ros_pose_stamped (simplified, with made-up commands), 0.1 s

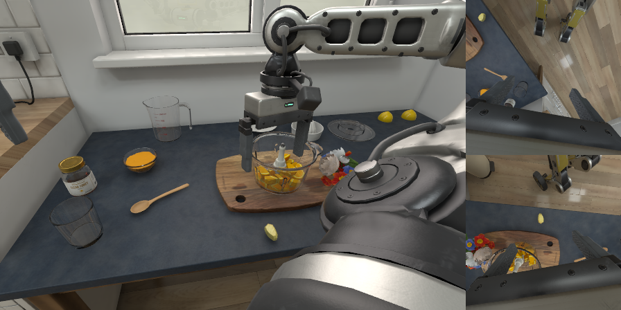R 233 -400 213, -6 8 -99, 45 89 5, 110. L 340 -38 371, 0 0 -100, 0 100 0, 110. Camera 92 -71 461, 48 -66 -57, -81 -59 0
right_pose: {position: {x: 0.2329, y: -0.4001, z: 0.2125}, orientation: {x: -0.228, y: -0.972, z: -0.034, w: 0.040}}
right_gripper: {position: 0.1100}
left_pose: {position: {x: 0.3398, y: -0.0379, z: 0.3714}, orientation: {x: 0.001, y: -1.000, z: 0.001, w: 0.000}}
left_gripper: {position: 0.1100}

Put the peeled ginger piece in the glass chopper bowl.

right_pose: {position: {x: 0.2286, y: -0.4023, z: 0.1725}, orientation: {x: -0.262, y: -0.963, z: -0.034, w: 0.057}}
left_pose: {position: {x: 0.3397, y: -0.0379, z: 0.3715}, orientation: {x: 0.001, y: -1.000, z: 0.001, w: 0.000}}
